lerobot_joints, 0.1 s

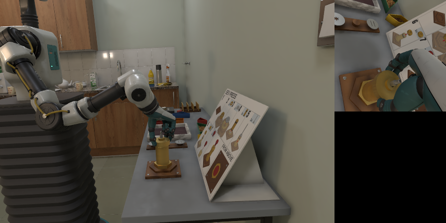R joints 30 20 87 46 -90 -41, 546 -285 117, -1 0 -100, 68 73 -1, 51, tips 15 14 124, 24 79 125, 6 80 125, -10 40 61, -21 40 55. Torso joints 391. Base. Camera 573 -1049 383, 0 98 -21, 100 -1 -5
{"j1.pos": 30.1, "j2.pos": 20.3, "j3.pos": 87.4, "j4.pos": 45.9, "j5.pos": -90.5, "j6.pos": -41.4, "grip.pos": 53, "thumb_x.pos": 15.1, "thumb_y.pos": 13.9, "thumb_z.pos": 124.3, "index_x.pos": 24.0, "index_y.pos": 79.4, "index_z.pos": 125.3, "middle_x.pos": 6.5, "middle_y.pos": 80.2, "middle_z.pos": 124.9, "ring_x.pos": -9.5, "ring_y.pos": 39.8, "ring_z.pos": 60.5, "little_x.pos": -20.7, "little_y.pos": 40.3, "little_z.pos": 54.8, "t1.pos": 391.3, "forward.pos": 0.0, "left.pos": 0.0, "turn_left.pos": 0.0}

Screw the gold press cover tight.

{"j1.pos": 24.0, "j2.pos": 15.7, "j3.pos": 96.1, "j4.pos": 26.9, "j5.pos": -84.0, "j6.pos": -15.3, "grip.pos": 37, "thumb_x.pos": 16.2, "thumb_y.pos": 32.0, "thumb_z.pos": 121.4, "index_x.pos": 22.8, "index_y.pos": 70.3, "index_z.pos": 124.4, "middle_x.pos": 6.4, "middle_y.pos": 71.1, "middle_z.pos": 123.0, "ring_x.pos": -9.6, "ring_y.pos": 39.8, "ring_z.pos": 58.3, "little_x.pos": -20.8, "little_y.pos": 39.8, "little_z.pos": 53.5, "t1.pos": 391.3, "forward.pos": 0.1, "left.pos": -0.1, "turn_left.pos": 0.0}
